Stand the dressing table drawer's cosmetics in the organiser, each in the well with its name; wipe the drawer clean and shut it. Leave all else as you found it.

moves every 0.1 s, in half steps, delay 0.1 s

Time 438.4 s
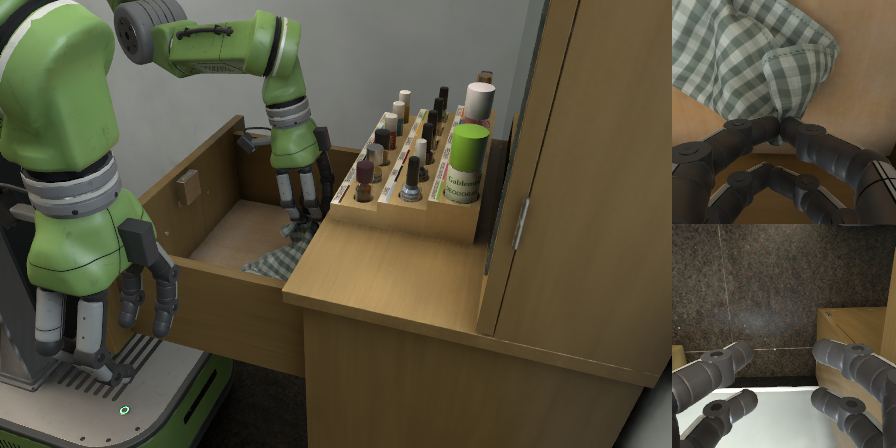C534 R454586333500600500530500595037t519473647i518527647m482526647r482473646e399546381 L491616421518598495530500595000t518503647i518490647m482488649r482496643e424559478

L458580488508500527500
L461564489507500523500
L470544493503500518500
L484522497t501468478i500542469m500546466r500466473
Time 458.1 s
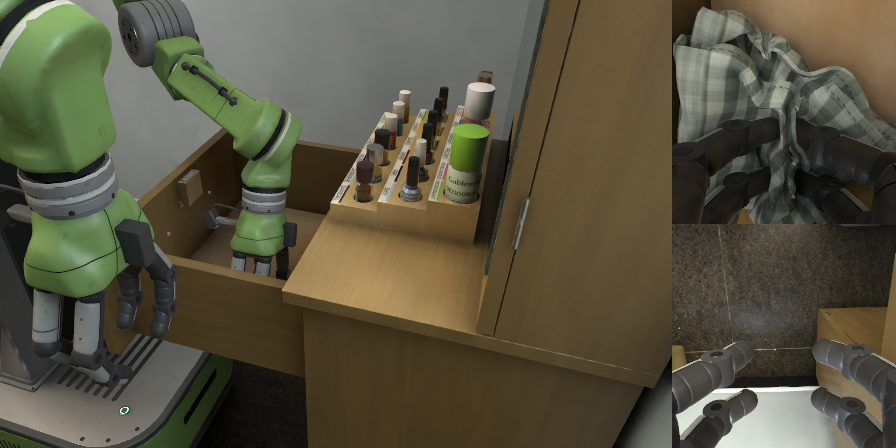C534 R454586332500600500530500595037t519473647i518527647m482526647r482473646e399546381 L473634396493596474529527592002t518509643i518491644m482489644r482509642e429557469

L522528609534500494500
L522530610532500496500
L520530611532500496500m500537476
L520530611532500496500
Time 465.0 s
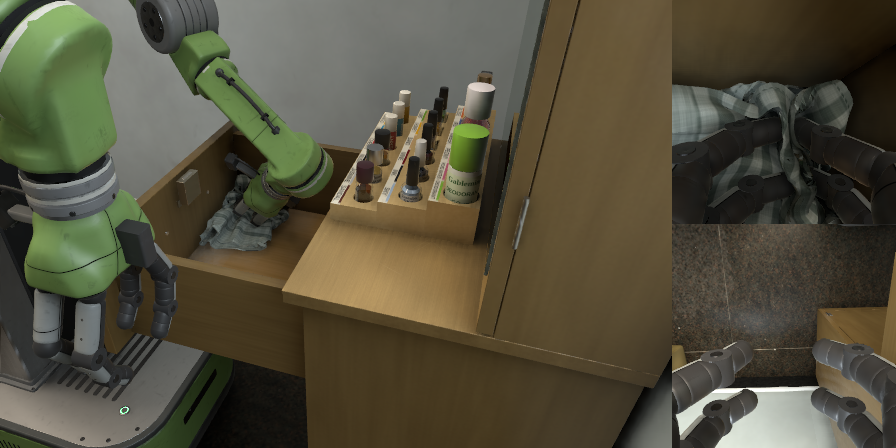C534 R454586332500600500530500595037t519473647i518527647m482526647r482473646e399546381 L461633462458566562542453578002t518510645i518493644m482501638r482518645e439551466

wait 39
L469524495491492511500
L461526468477488514500
L458522440467486517500r500454472
L457518423462484518500m500517489e496506501
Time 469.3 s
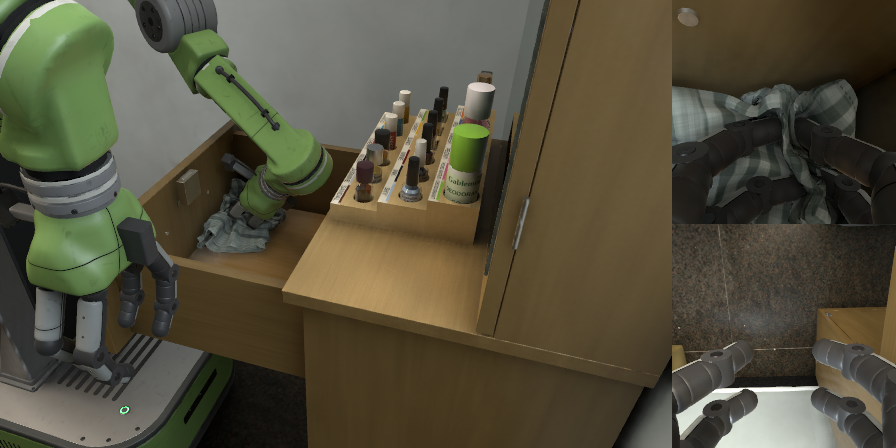C534 R454586333500600500530500595037t519473647i518527647m482526647r482473646e399546381 L458634457454570554540462584002t518510645i518493644m482507635r482523646e438551467

L459516414460484519500m500515490
L459516414462486518500m500516489
L458518413462488518500
L458518415464488518500
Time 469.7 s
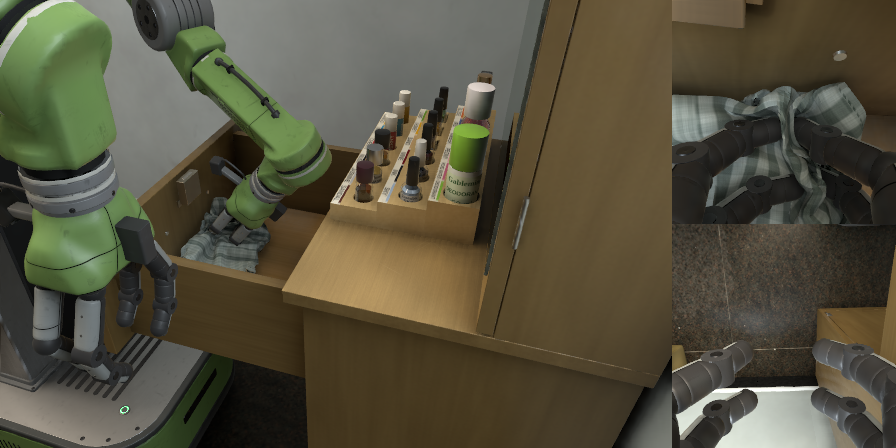C534 R454586333500600500530500595037t519473647i518527647m482526647r482473646e399546381 L452633436444578530533488594002t519510645i518493644m482506636r482523645e438550465

L457518415464488518500
L457520417464488518500t500472483r500452473
L457520415464488518500
L457520415462488518500
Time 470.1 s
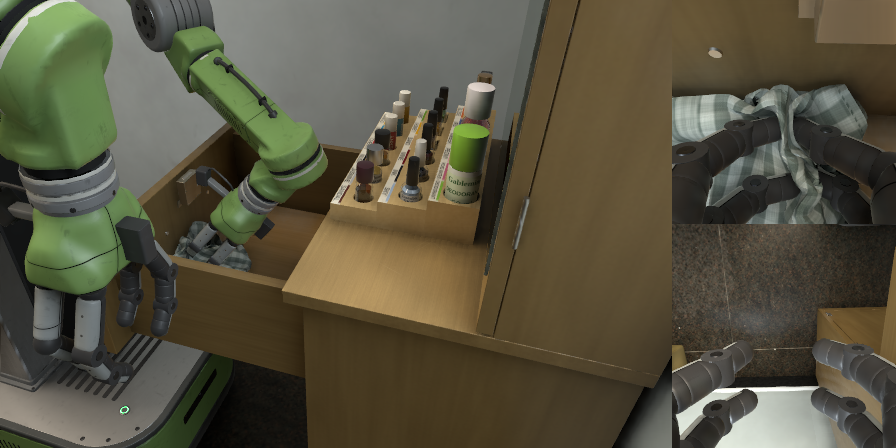C534 R454586333500600500530500595037t519473647i518527647m482526647r482473646e399546381 L447632420438578511526507596002t519510645i518492644m482503637r482520644e438549463

L455520418458486520500m500521487r500455475
L458520421456486520500
L461522430460486519500i500538472m500524485
L466522444467488517500m500526484
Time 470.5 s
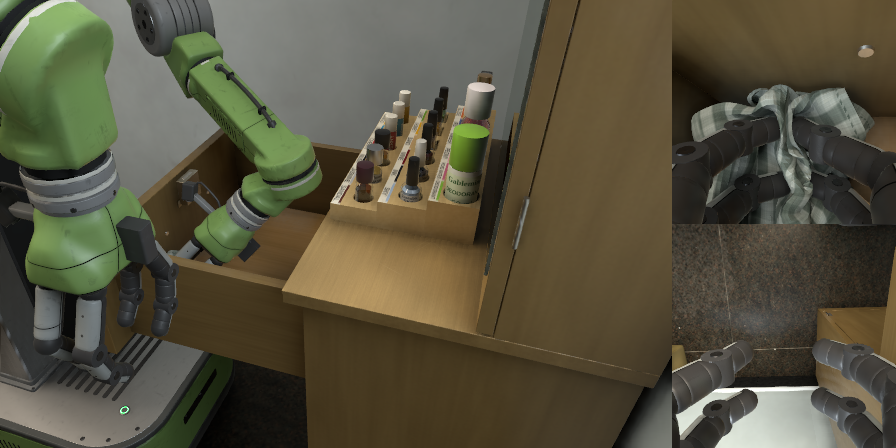C534 R454586333500600500530500595037t519473647i518527647m482526647r482473646e399546381 L441632400431570482514537592002t519509644i518492645m482497639r482514643e439551460

L471520469481494512500r500461476
L480520490m500529483
L482520497495500506500
hold
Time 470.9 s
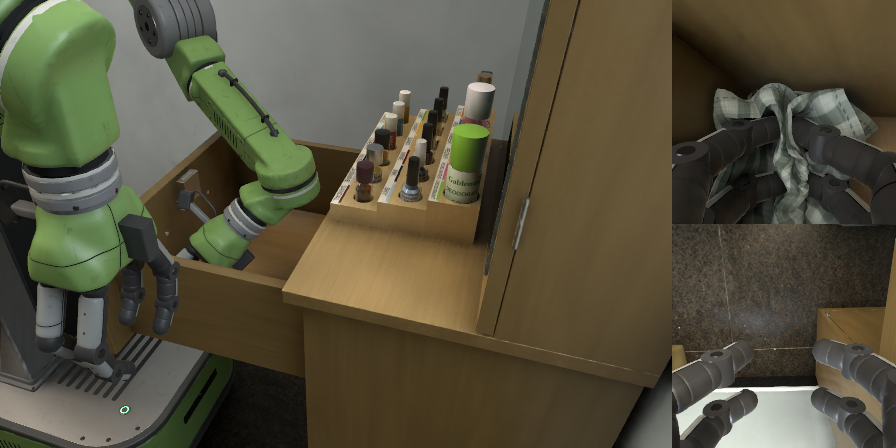C534 R454586333500600500530500595037t519473647i518527647m482526647r482473646e399546381 L439631396429566475510545589002t519509644i518492645m482496639r482513643e439551460

hold
hold
L490502507506504500500
L500482521515506493500
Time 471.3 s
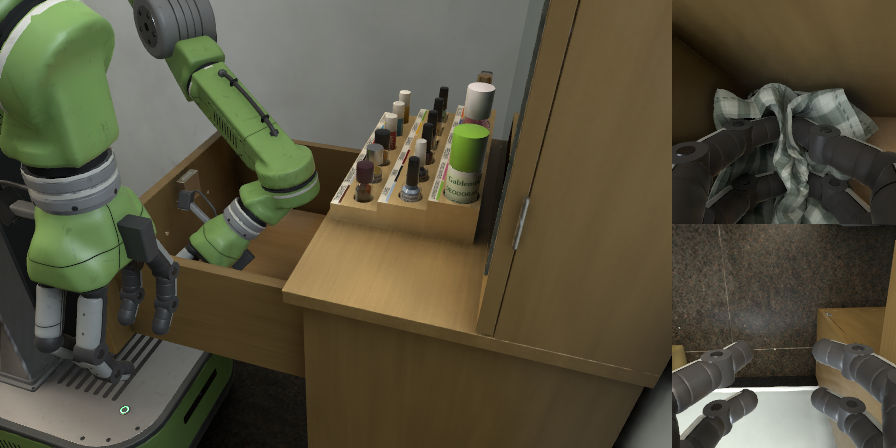C534 R454586333500600500530500595037t519473647i518527647m482526647r482473646e399546381 L439631397430567476511544589002t519509644i518492645m482496640r482513644e438551461

L520454531519508486500m500529482
L539432538520508477500m500530481r500461474e481490521
L554428539519506467500r500460473
L563434539515504460500
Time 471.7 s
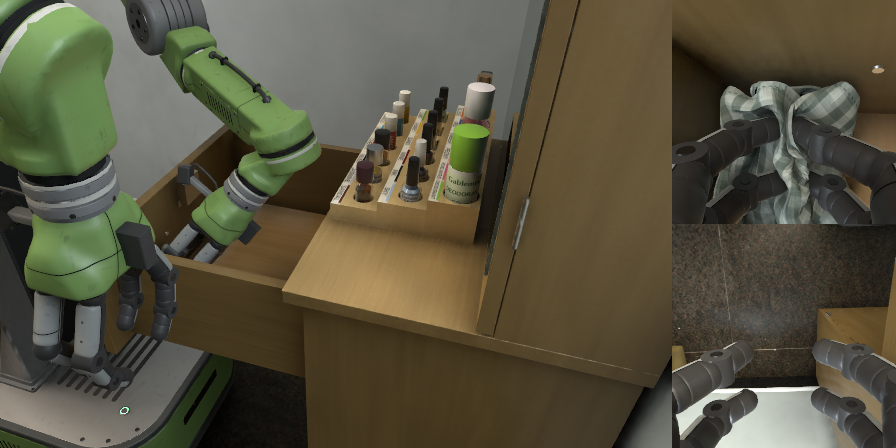C534 R454586332500600500530500595037t519473647i518527647m482526647r482473646e399546381 L445622402438578487519530593002t519509645i518492645m482497640r482513645e435551464

L569440539513502454500m500529480
L571446538512502452500r500460472
L575460539509500449500t499472483
L579476544505500444500
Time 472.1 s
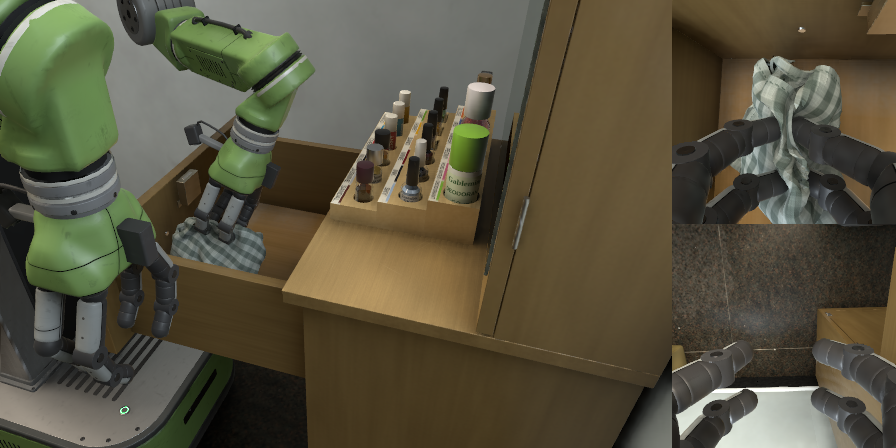C534 R454586333500600500530500595037t519473647i518527647m482526647r482473646e399546381 L460611410466594495527515595002t519510645i518492645m482497640r482513645e430549470

L580486548502500441500
L580488548502500441500
L580486546500500441500
L576484543501500443500
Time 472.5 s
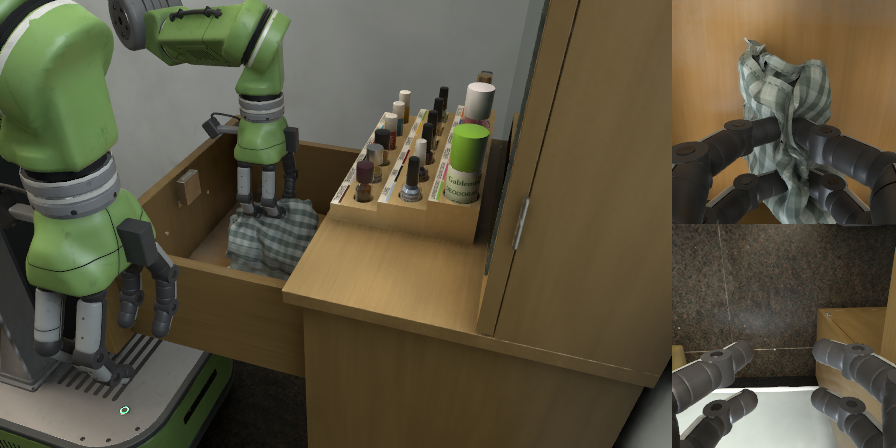C534 R454586333500600500530500595037t519473647i518527647m482526647r482473646e399546381 L478608419506600496530502595002t519510645i518492645m482497640r482513645e423553477

L559486536500500454500
L541490525501500468500
L521494514500500481500
Lt500474484i500536475m500527483r500462475
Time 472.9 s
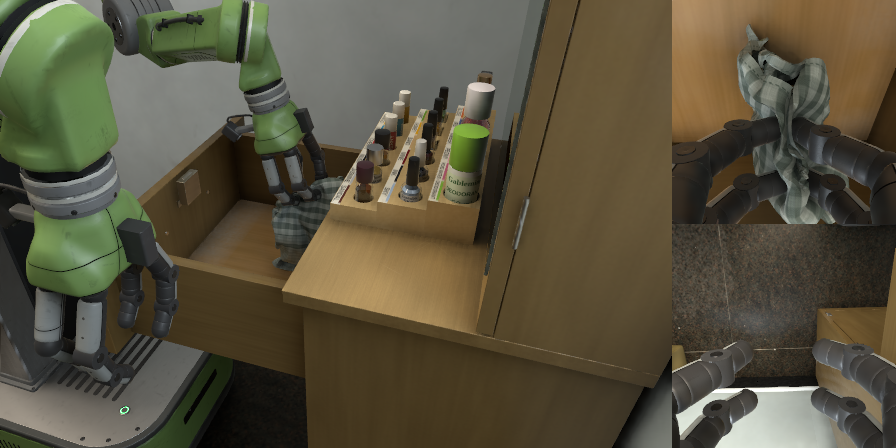C534 R454586333500600500530500595037t519473647i518527647m482526647r482473646e399546381 L490605426533594496529494595002t519510645i518492645m482497640r482513645e417557483

Lt500479489i500530482m500521489r500468482
Lt499476486i500534477m500524485r500465477
Lt499481490i500527484m500518491r500471484
Lt499487494i500519490m500510496r500480490
Li500518491m500509497r500481491
L499502503
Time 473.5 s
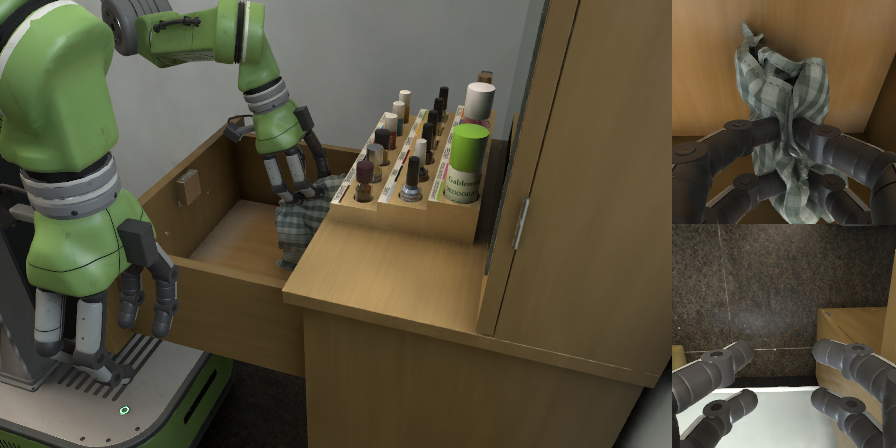C534 R454586333500600500530500595037t519473647i518527647m482526647r482473646e399546381 L490605426535594496529493595002t519510645i518492645m482496641r482514646e417558484

Lt500487494m500510496
L498500501r500480490
hold
hold
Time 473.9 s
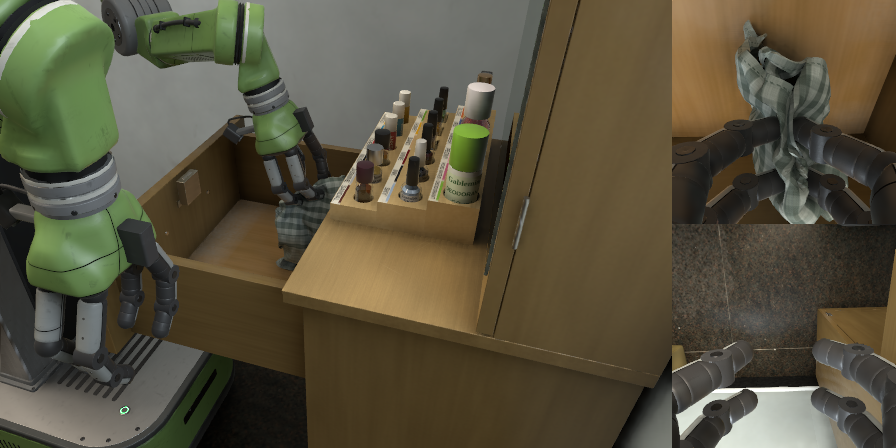C534 R454586333500600500530500595037t519473647i518527647m482526647r482473646e399546381 L490606426535594496529493595003t519510645i518492645m482496642r482514646e417558484

hold
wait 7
L499500503500496500500
L501502504494486500500
L506504505487472498500
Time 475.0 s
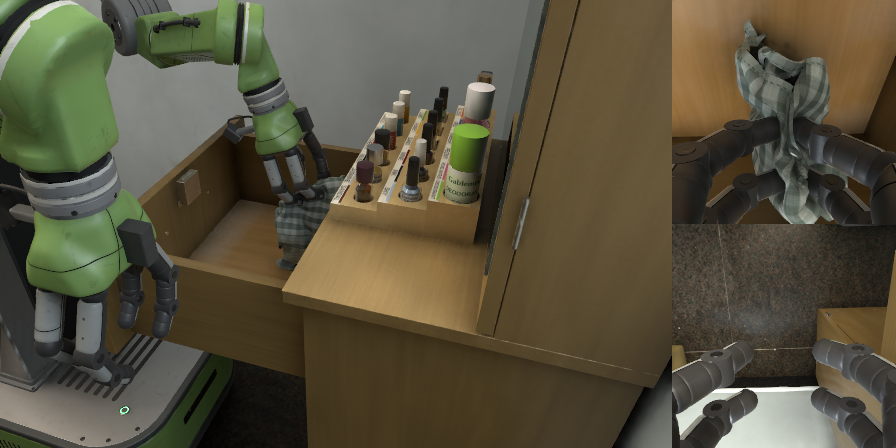C534 R454586333500600500530500595037t519473647i518527647m482526647r482473646e399546381 L490606426535594497527494596003t519510645i518492645m482496642r482514646e417558484

L508506506480458496500
L511508507477448495500
L513510508474444496500
L515512508472444496500
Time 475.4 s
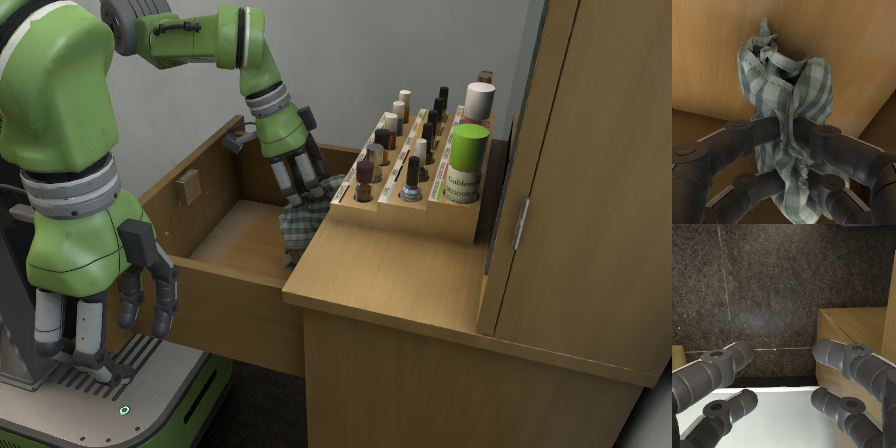C534 R454586333500600500530500595037t519473647i518527647m482526647r482473646e399546381 L492607426538592495501505600003t519510645i518492645m482496642r482514646e416558485

L514514506470444497500
L514516504469444495500i500519491m500511495r500481491
L514520504469444495500
L517524501467446496500t500485493i500521489m500514493r500479489
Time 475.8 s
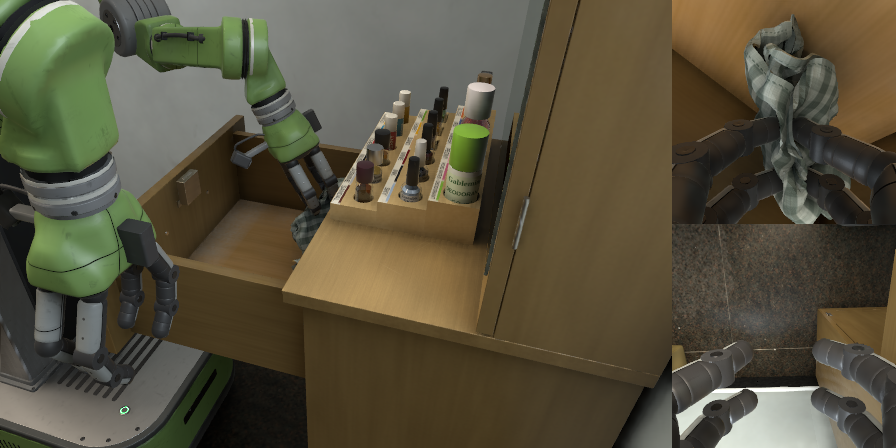C534 R454586333500600500530500595037t519473647i518527647m482526647r482473646e399546381 L496610427543590492462526589003t519510645i518492645m482495642r482513646e415559487

L522530495467448494500t500486494i500520490m500512494r500480490
L524538490464448492500t500485493i500521489m500514493r500479489
L526544483462450491500t500481491i500526485m500518490r500474486
L526552477462452493500t500478489i500530482m500522487r500470483
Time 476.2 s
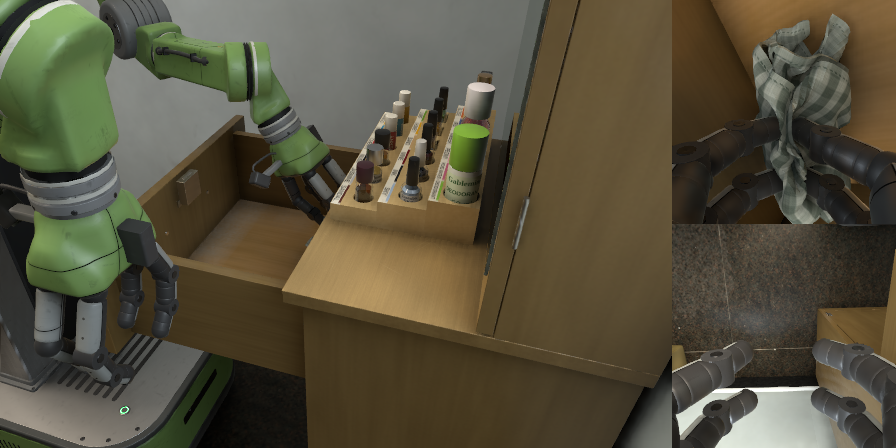C534 R454586333500600500530500595037t519473647i518527647m482526647r482473646e399546381 L500616426550586489434546560002t518510645i518492645m482495642r482513646e414560487

L524558457469464495500t500476486i500534478m500526484r500466479
L523560438476476497500t501473483i500537474m500530480r500463475
L517554434483488499500t501470481i500541470m500533477r500460472
L513546448
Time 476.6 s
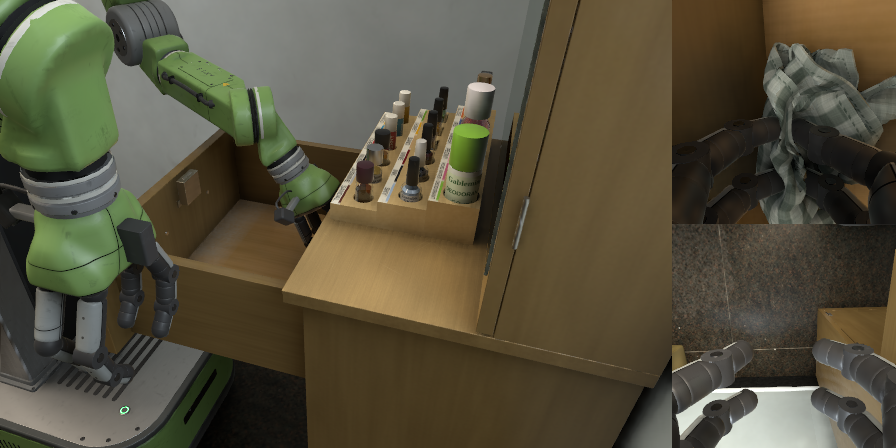C534 R454586333500600500530500595037t519473647i518527647m482526647r482473646e399546381 L507630416556581485423558527002t518509645i518492645m482496642r482512645e421561479

L513530489500498500500
L518524536506498500500
L524526568513496500500
L528528581515496502500
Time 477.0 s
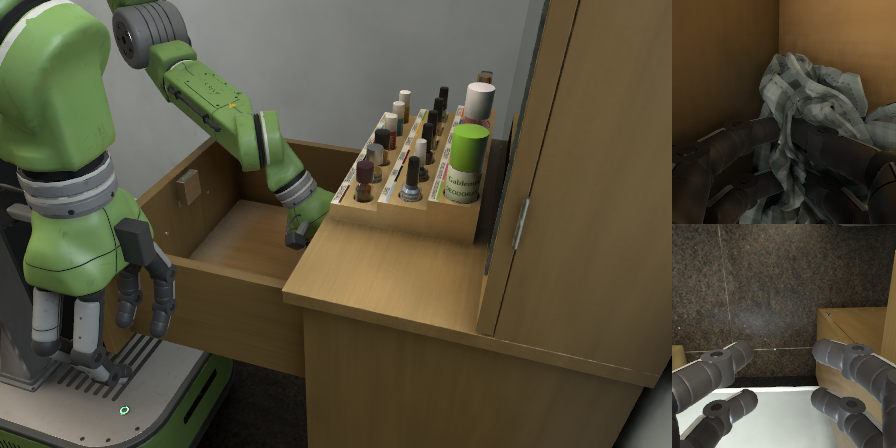C534 R454586333500600500530500595037t519473647i518527647m482526647r482473646e399546381 L510632413558580485423559524001t518509645i518491645m482495642r482511645e424561477

L527528586516496499500
L526528588516496499500
L523526591515496500500
L522526590515496500500
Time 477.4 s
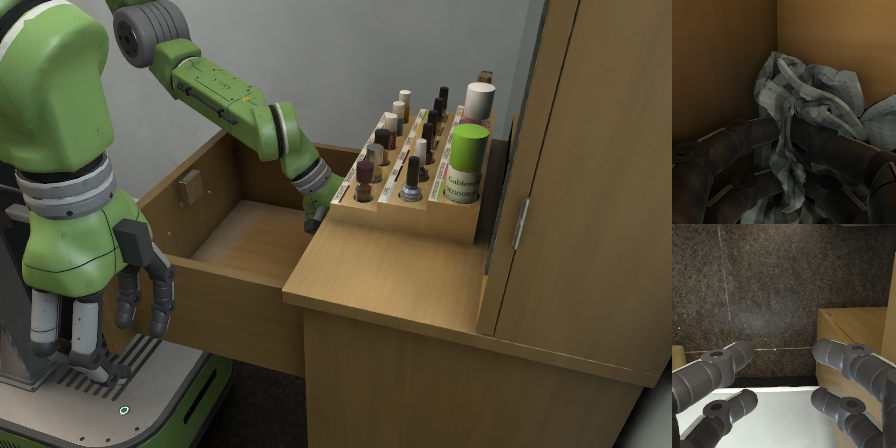C534 R454586333500600500530500595037t519473647i518527647m482526647r482473646e399546381 L517632429559580494424559528001t518508645i518491645m482495642r482511645e423562482

L519526580515496500500
L509526568513496502500
L484526555512498517500t500472482
L453526544510498532500e494502508
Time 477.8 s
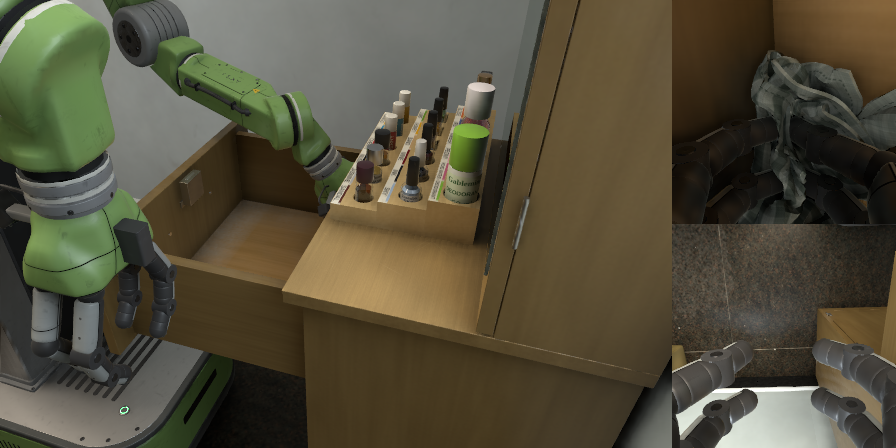C534 R454586333500600500530500595037t519473647i518527647m482526647r482473646e399546381 L520632441560580499424558529001t519507644i518490645m482495642r482511645e422562484

L429526539512498544500i500543469e495502506
L414528540514500550500r500460471
L408528540514500552500
L408530540516502552500
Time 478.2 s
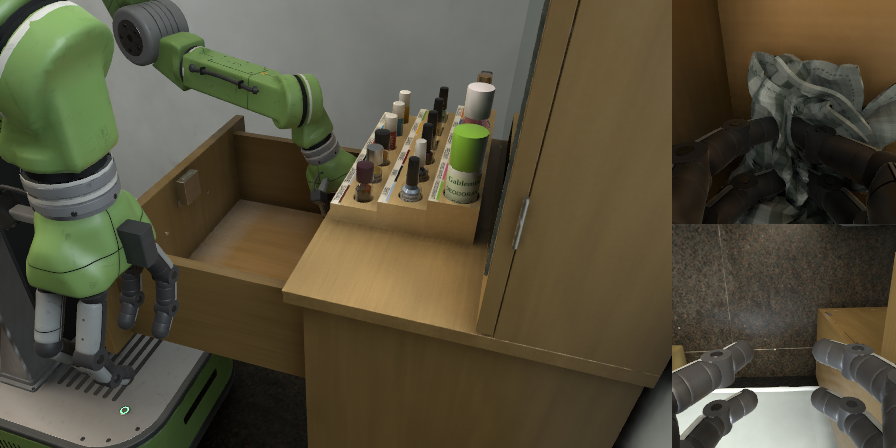C534 R454586333500600500530500595037t519473647i518527647m482526647r482473646e399546381 L510633447540592503412537530001t519507644i518490645m482495642r482511646e421562486

L408530540518504551500
L406532540518508551500
L405532538519516553500
L405530538519524555500m500531479
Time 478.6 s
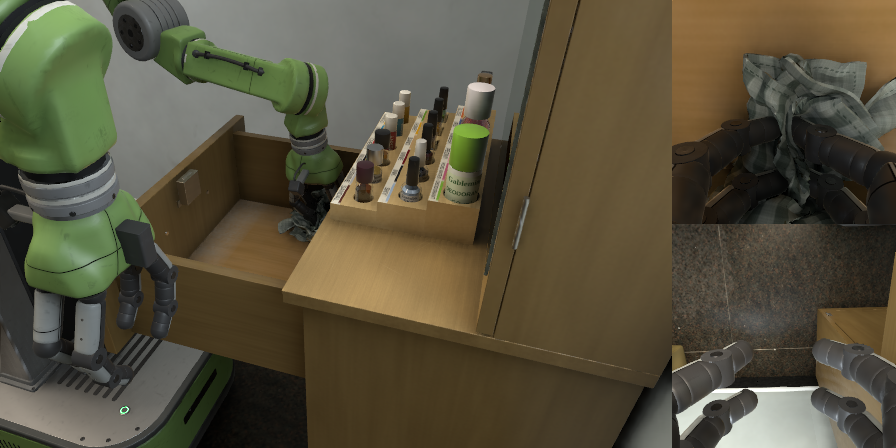C534 R454586332500600500530500595037t519473647i518527647m482526647r482473646e399546381 L493633452510599511406506534001t519507644i518490645m482496641r482512646e422559485

L405530536517530555500i500542470
L405528536516532556500m500530480
L405528536516528556500m500530481
L405528536514524552500
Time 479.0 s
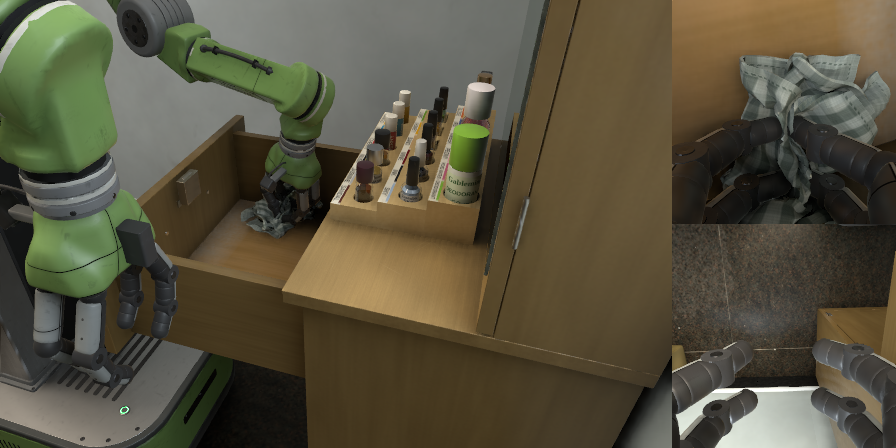C534 R454586333500600500530500595037t519473647i518527647m482526647r482473646e399546381 L476633457481596522418472550001t519508645i518491644m482498639r482513646e425557483

L414528533512518544500m500529482
L427526529510512537500i500540472
L448524523506508525500i500539472
Lm500526484
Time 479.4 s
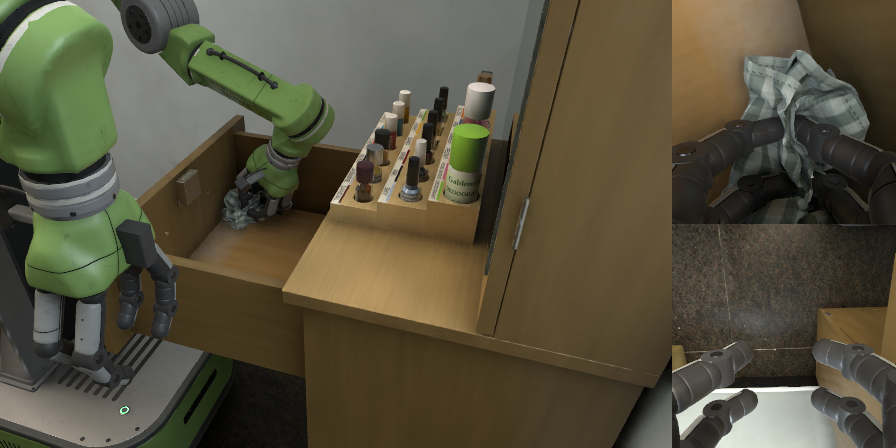C534 R454586332500600500530500595037t519473647i518527647m482526647r482473646e399546381 L462634461459585533436447556001t520510646i518493644m482501638r482515647e428555481

hold
hold
hold
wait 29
L471524488497490503500
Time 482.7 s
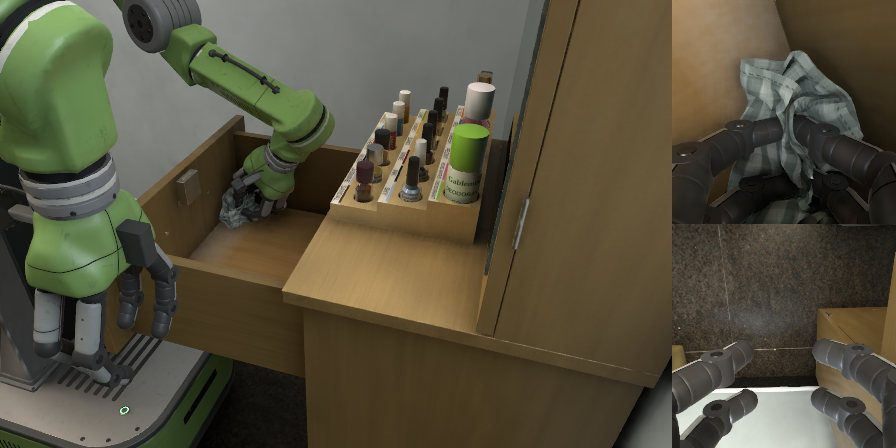C534 R454586333500600500530500595037t519473647i518527647m482526647r482473646e399546381 L461634462456583535439444556001t520510646i518493644m482501638r482516647e428555480

L461526462494482502500
L457524444489480504500
L462522447487486504500
L479520488495496504500r500455469
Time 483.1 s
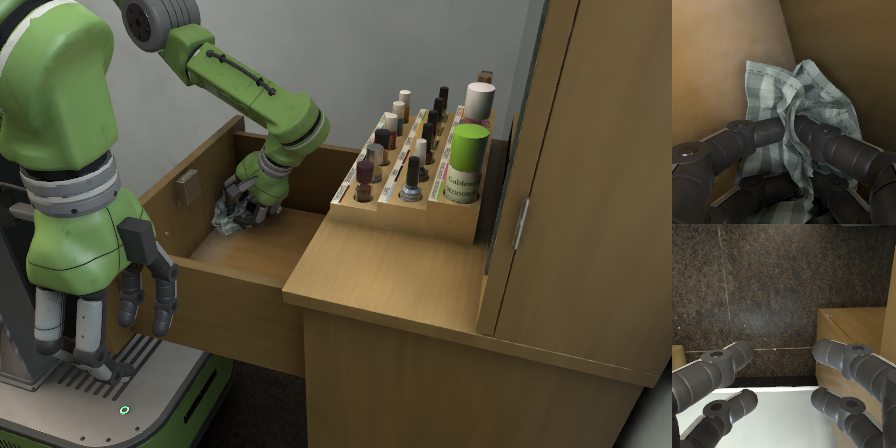C534 R454586333500600500530500595037t519473647i518527647m482526647r482473646e399546381 L457635455454584528434446552001t519511646i518494644m482502638r482516647e428554479

L496518535505506503500
L506518565511512501500e492514515
L509518575513512502500e492516515
L501518556509510501500
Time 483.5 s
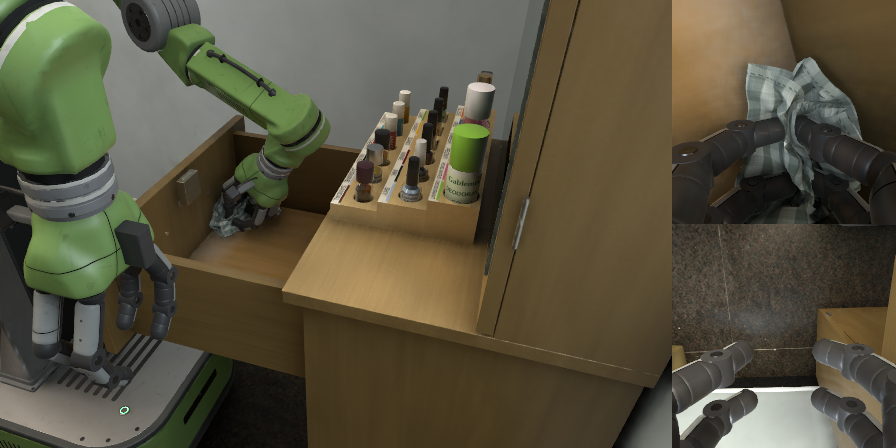C534 R454586332500600500530500595037t519473647i518527647m482526647r482473646e399546381 L458635456454584530434445552001t520511646i518494644m482502638r482516647e428554479

L493518530
L479518494498498501500
L471520467492492502500
L464520446486488502500
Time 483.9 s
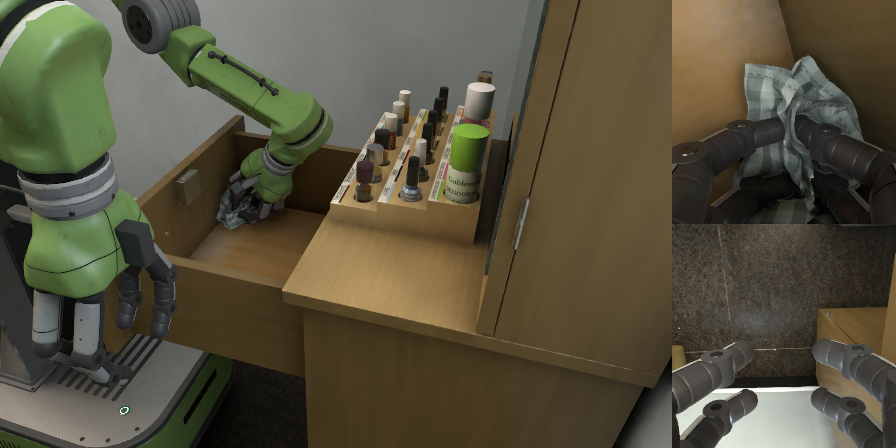C534 R454586333500600500530500595037t519473647i518527647m482526647r482473646e399546381 L459635460455583533436444552000t520511646i518494643m482502638r482516647e428555480

L464520444486488502500i500537473
L479520488497496503500
L496518535505506503500
L506518567511512503500
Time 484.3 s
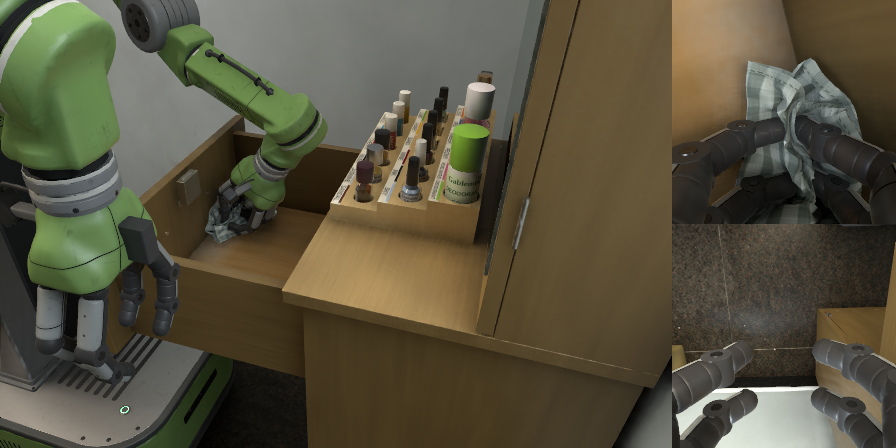C534 R454586333500600500530500595037t519473647i518527647m482526647r482473646e399546381 L456635451453585525432447551001t520511646i518494643m482502638r482516647e428554479

L510518577513514502500
L503518556509510501500
L493518530
L480518496500498500500
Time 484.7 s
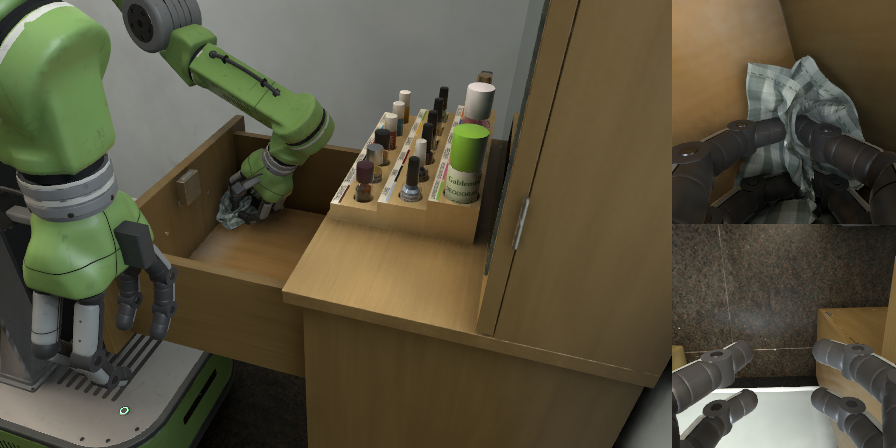C534 R454586332500600500530500595037t519473647i518527647m482526647r482473646e399546381 L459635461454583533436444552000t520511646i518494643m482502638r482516647e429554480

L471518469496492499500
L464518446490486501500
L462520432488486502500t499468480
L460520427488488502500
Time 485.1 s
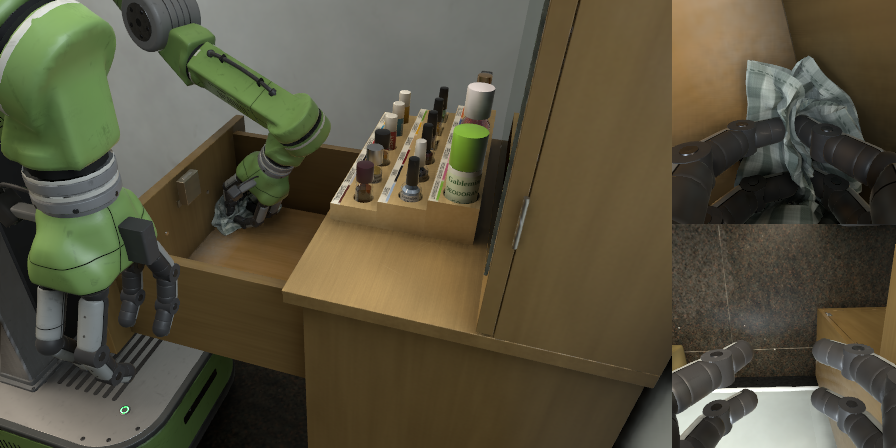C534 R455586333500600500530500595037t519473647i518527647m482526647r482473646e399546381 L457635455454584529433446550000t519511646i518495643m482502638r482516647e428554479

L458520425489490504500
L458520427489492506500
L460522427489494506500
L460522427489496504500
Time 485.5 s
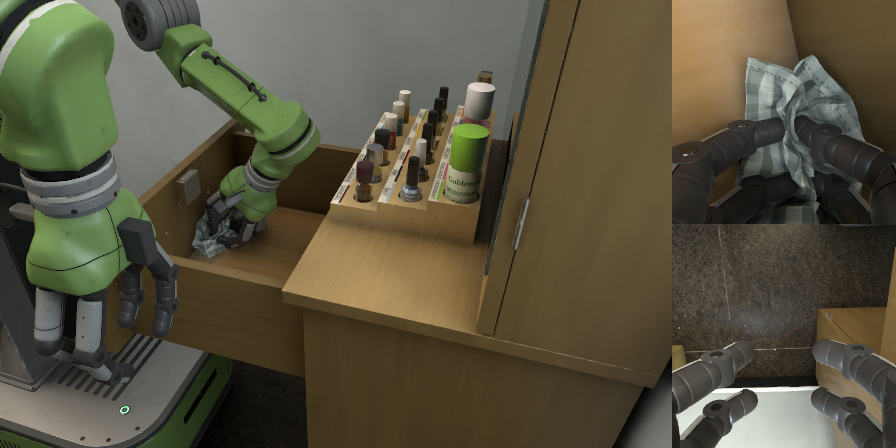C534 R454586333500600500530500595037t519473647i518527647m482526647r482473646e399546381 L452635439451585520430448549000t519511646i518494643m482502638r482517647e430552474

L458522427489496504500
L458522427487496506500
L458522427483494507500
L459522429473494508500
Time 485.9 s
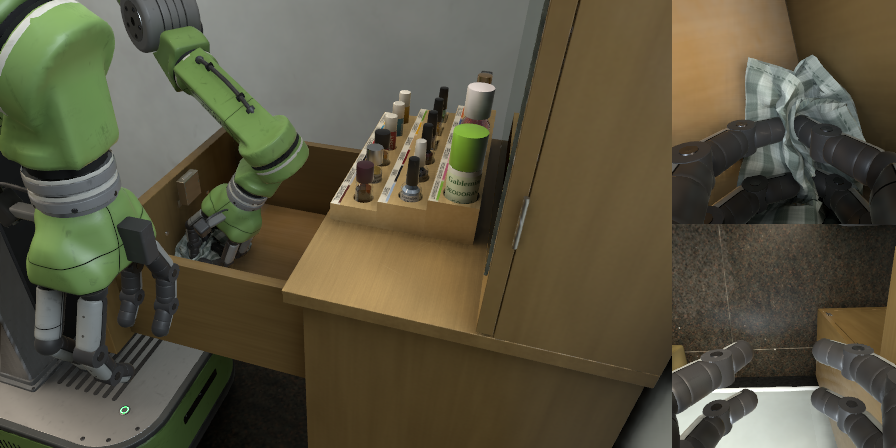C534 R454586333500600500530500595037t519473647i518527647m482526647r482473646e399546381 L447635423449585514430450550000t519511646i518494643m482504637r482518647e432551467

L459520431463494510500
L460516433455492510500m500521486
L461516435451492511500
L466518444455492510500
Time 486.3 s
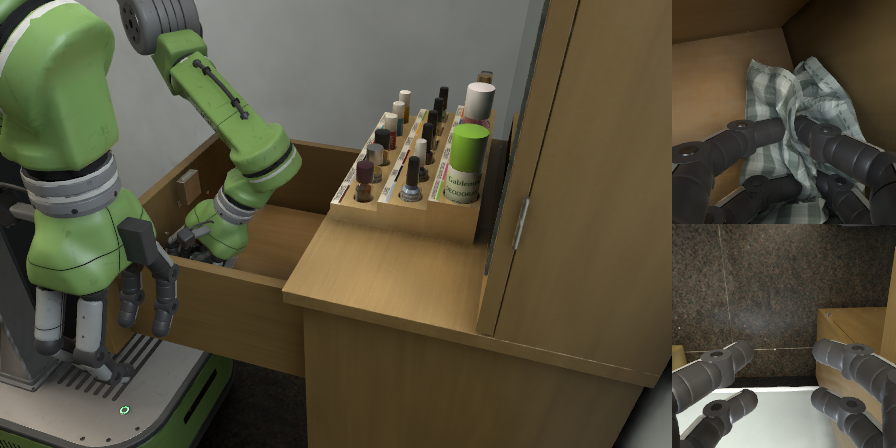C534 R454586333500600500530500595037t519473647i518527647m482526647r482473646e399546381 L442634408445583495430457556000t519511646i518494643m482505636r482519646e432552465

L469518455461494510500
L473520475475496506500
hold
hold
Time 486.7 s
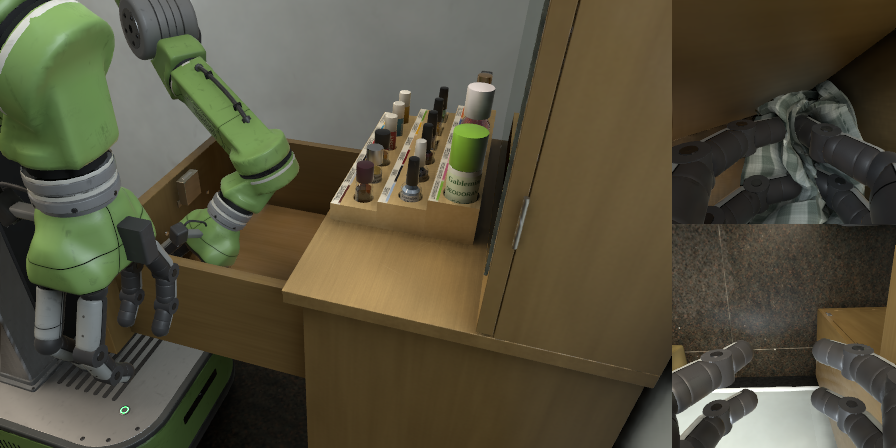C534 R454586333500600500530500595037t519473647i518527647m482526647r482473646e399546381 L439633397441577474429467562000t519511646i518494643m482504636r482518646e431554467

hold
L493506498484510497500
L505490494474522489500
L518474490464534480500m500522485
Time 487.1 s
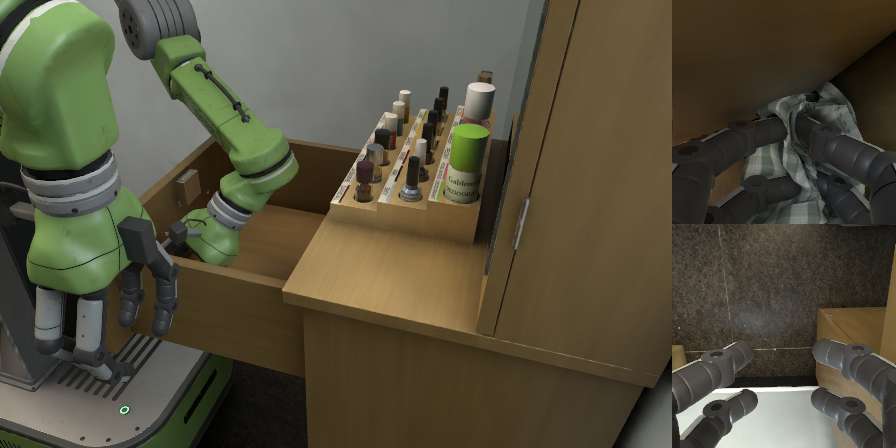C534 R454586333500600500530500595037t519473647i518527647m482526647r482473646e399546381 L439633397441576473430469565000t520511646i518494643m482504637r482518646e430554468

L529462491460540473500
L534466489461542468500
L538478488464540465500m500524483
L538488488465540463500t498474485i500531480m500518489r500461476
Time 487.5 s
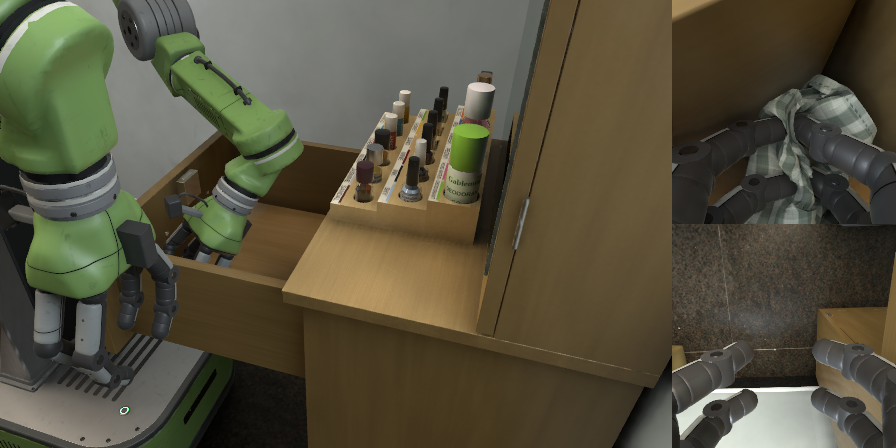C534 R454586332500600500530500595037t519473647i518527647m482526647r482473646e399546381 L445627394447579468447499585000t520511646i518494643m482502638r482516647e429555470

L538492488466540460500t498479490i500524487m500511495r500469483
L538496488470542459500t498485493i500517492m500504499r500476488
L538500486472542458500m500505499r500476489
L538512486474542458500
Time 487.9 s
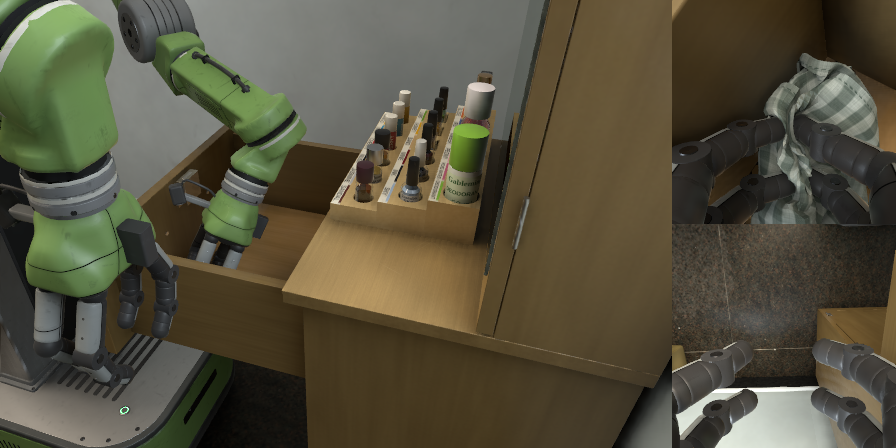C534 R454586333500600500530500595037t519473647i518527647m482526647r482473646e399546381 L453625392459583463477530593001t520511646i518494644m482501639r482516647e428556471

L537524484474540458500t499481491i500522488m500511496r500472486
L533540483478534463500t499478489i500526485m500515492r500468482
L523548486483526474500t499475486i500530481m500520489r500465478
L497532497491512499500t499472483i500534477m500523485r500461474
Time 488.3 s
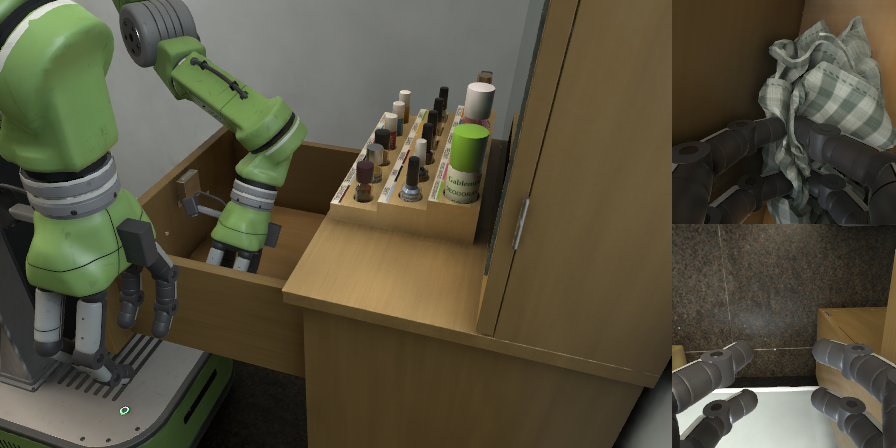C534 R454586333500600500530500595037t519473647i518527647m482526647r482473646e399546381 L461630388472586457514548587001t519511646i518494644m482500640r482515647e429558470

L469518510501500525500t499470481i500537473m500527482r500458471
L448516514509494543500t499468480i500538471m500529481r500457469
L436514518512492553500m500529481
L427514521515490556500
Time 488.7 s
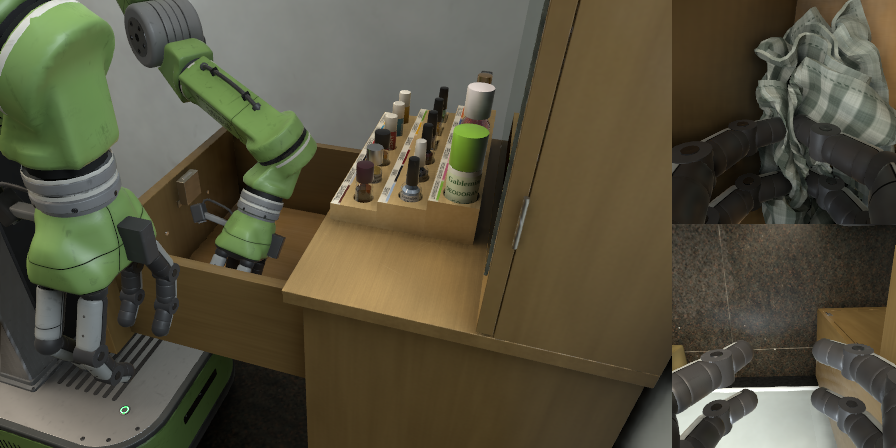C534 R454586333500600500530500595037t519473647i518527647m482526647r482473646e399546381 L459632388462582456512552585000t520511646i518495644m482499639r482513646e432557468

L423514522517488555500
L423516522519486555500
L425518521521486552500r500459470
L433518519520488544500
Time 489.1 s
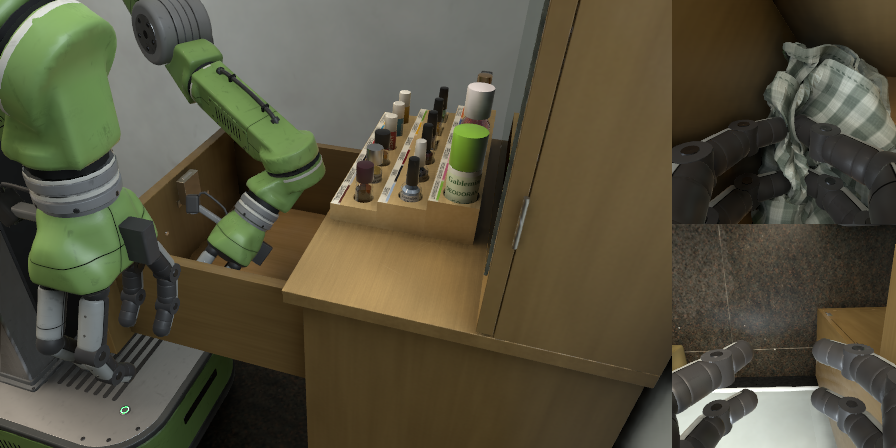C534 R454586333500600500530500595037t519473647i518527647m482526647r482473646e399546381 L447631391439568458488544589000t519511646i518495644m482498639r482512646e436555466

L442518516517492534500
L457518509513496521500t499468479
L468518506
hold
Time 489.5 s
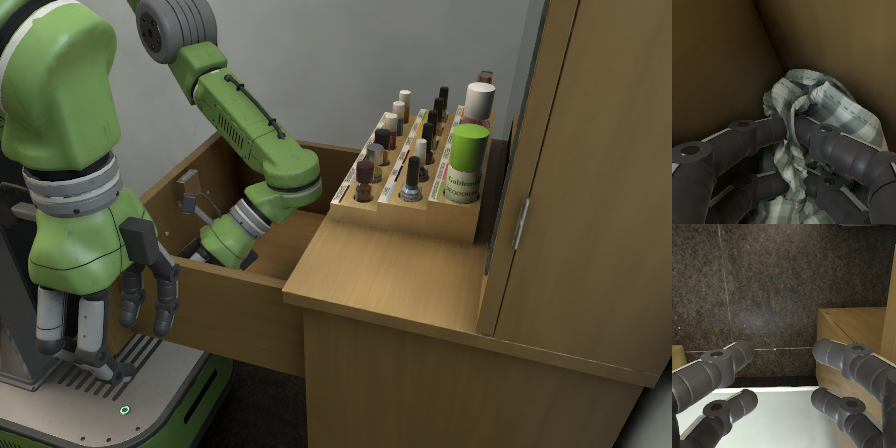C534 R455586333500600500530500595037t519473647i518527647m482526647r482473646e399546381 L440631394429557459473532591000t519511646i518495644m482497640r482512646e438554465

hold
hold
L490522547513504500500e489516518
L499526576516506499500
L487524531509502501500
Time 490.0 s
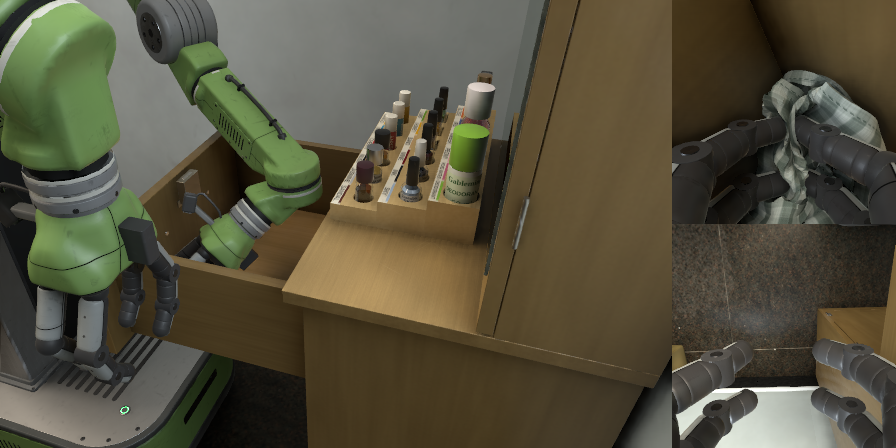C534 R454586333500600500530500595037t519473647i518527647m482526647r482473646e399546381 L440631396428557460474531592000t519511646i518494644m482497640r482511646e437555466

L469524468498500507500
L466524458496498508500
L477524486501500504500
L494524540509502501500
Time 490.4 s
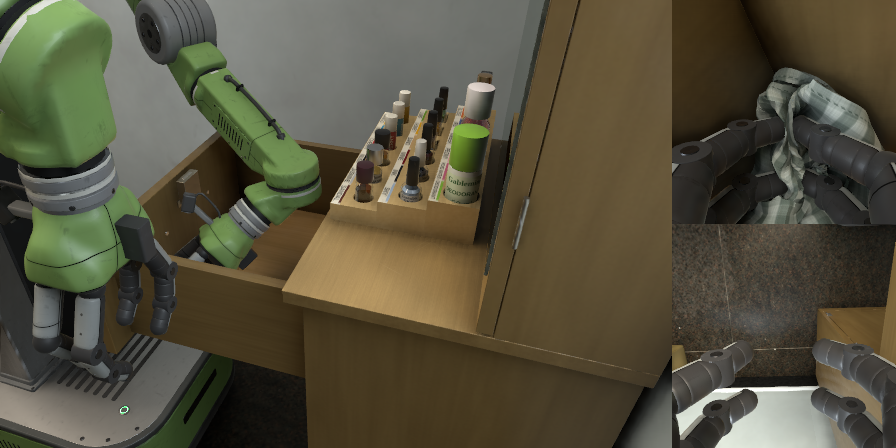C534 R454586333500600500530500595037t519473647i518527647m482526647r482473646e399546381 L439631395428557460474531591000t519511646i518494644m482497639r482511646e438555464

L503524570513504500500
L489524531507502502500
L468522470497498505500
L466522458r500461471
